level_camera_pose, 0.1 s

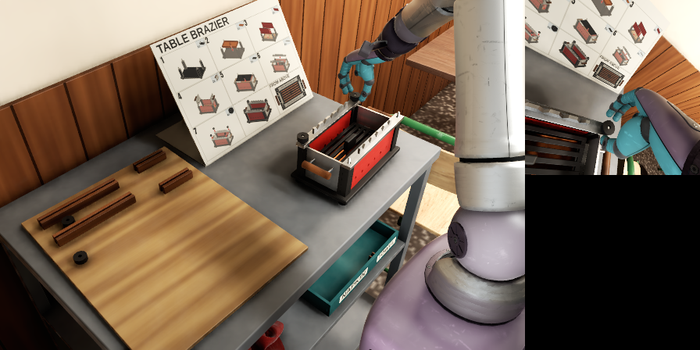R 221 604 1006, 0 100 0, -59 0 80, 32, tips 15 23 124, 23 70 125, 6 70 125, -10 41 64, -21 39 59. Base. Camera 738, 0 65 76, 100 0 0
R555651502500600500441500580032t500500500i500500500m500500500r500500500l500500500 B500500500

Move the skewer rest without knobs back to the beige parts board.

R556645496500600500438500578032r500500501l501499500
